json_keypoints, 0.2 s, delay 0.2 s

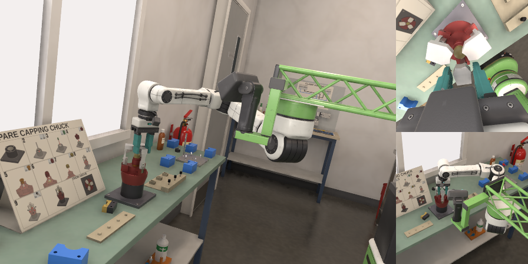R 841 6 208, 0 1 -100, -49 -87 0, 41. Base. Camera 296 1124 564, 28 -94 -20, -93 -32 17
{"arm": {"points": [841.1, 5.0, 327.6, 855.6, 32.3, 207.8, 825.6, -20.6, 207.5]}, "base": [0.0, 0.0, 0.000]}

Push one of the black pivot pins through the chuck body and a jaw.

{"arm": {"points": [841.3, 4.8, 330.5, 855.8, 32.2, 210.6, 825.6, -20.6, 210.3]}, "base": [0.0, 0.1, 0.000]}
